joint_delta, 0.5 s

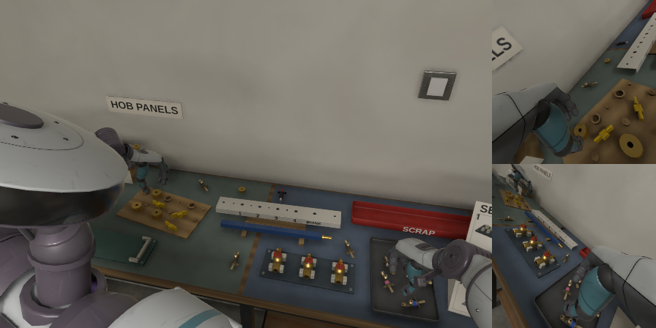R joints 111 66 -118 100 113 -26 -30, 690 -323 97, 3 12 -99, 70 70 11, 28, tips 21 24 153, 22 91 155, 9 54 93. L joints 60 81 -62 102 65 -39 24, 649 531 67, 0 0 -100, -100 9 0, 43, tips 21 -26 153, 34 -90 155, 9 -90 155. Torso joints 523. Base. Camera -62 -386 954, 66 47 -59, 56 -83 -3

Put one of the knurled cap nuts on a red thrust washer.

R500500500500500500500499t500501500i500499500m500500500 L491493497492488510505501t500500500i500500500m500500500 B500500500
